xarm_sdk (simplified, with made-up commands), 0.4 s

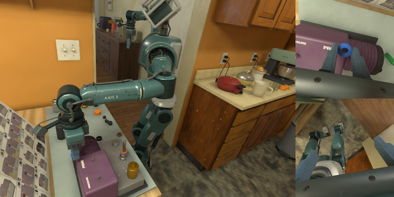R 252 -243 345, 0 0 -100, 0 -100 0, 110. L 338 669 155, 1 1 -100, 50 -87 0, 26. Base. Camera 157 1067 604, -8 -88 -47, -99 1 13
right.set_servo_cartesian([251.9, -243.5, 345.4, 179.9, -0.1, 0.1])
right.set_gripper_position(850)
left.set_servo_cartesian([338.3, 668.7, 154.7, -179.9, -0.4, 29.9])
left.set_gripper_position(204)
base.move(0.0, 0.0, 0.0)

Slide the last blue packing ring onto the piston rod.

right.set_servo_cartesian([251.9, -243.4, 345.7, 179.9, -0.2, 0.1])
left.set_servo_cartesian([248.7, 625.5, 175.2, -180.1, 0.0, 29.9])
left.set_gripper_position(170)
